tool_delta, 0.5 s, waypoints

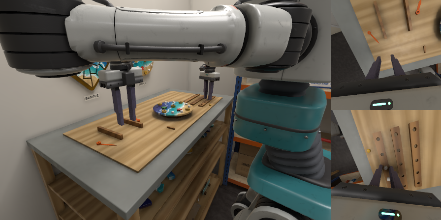R 276 296 1031, 0 100 0, -56 0 83, 27. L -136 213 499, 0 100 0, 68 0 73, 37. Base. Camera 334, -1 35 94, 100 2 0

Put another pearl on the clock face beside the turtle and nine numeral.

R500499501500500500473 L500500500 B500500500
